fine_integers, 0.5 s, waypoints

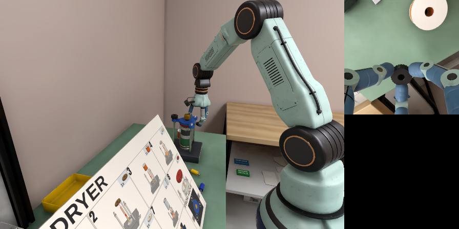R 309 -369 76, 0 1 -100, 42 -91 -1, 22, tips 0 -20 146, 17 9 146, -16 10 146. Base. Camera 203 543 448, 24 -91 -35, -96 -27 3
30889,-36851,7553,-30629,-6736,-13,2230,0,-1959,14576,1659,921,14590,-1623,966,14567,0,0,0

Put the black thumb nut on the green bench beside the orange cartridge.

30820,-36741,1608,-30706,-6718,-71,718,0,-1071,14216,359,421,13890,-523,167,13967,-15,-17,-1
